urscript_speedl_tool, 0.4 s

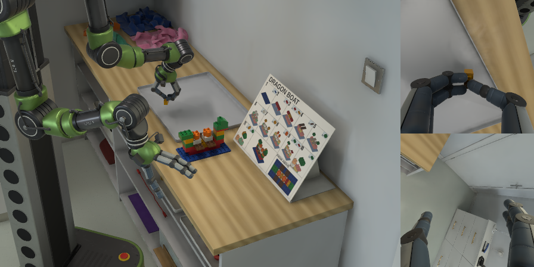R -72 1032 1282, 68 66 -31, 60 -75 -27, 126, tips 0 -75 146, 12 74 147, -12 74 147. L -139 1262 2118, 0 100 0, -98 0 19, 0, tips 0 9 129, 12 -8 131, -12 -8 131. Base. Camera 2106, 0 56 83, 100 0 0

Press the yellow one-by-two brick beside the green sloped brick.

speedl(in_tool([0.000, 0.000, 0.000, 0.00, 0.00, 0.00]), a=5) # right
rq_move(0) # right
set_thumb([0.000, 0.000, 0.000]) # right
set_index([0.000, 0.000, 0.000]) # right
set_middle([0.000, 0.000, 0.000]) # right
speedl(in_tool([0.079, -0.139, -0.056, -0.01, 0.00, 1.51]), a=5) # left
rq_move(255) # left
set_thumb([0.000, -0.003, -0.003]) # left
set_index([0.000, 0.000, 0.000]) # left
set_middle([0.000, 0.000, 0.000]) # left
set_base([0.000, 0.000, 0.000])
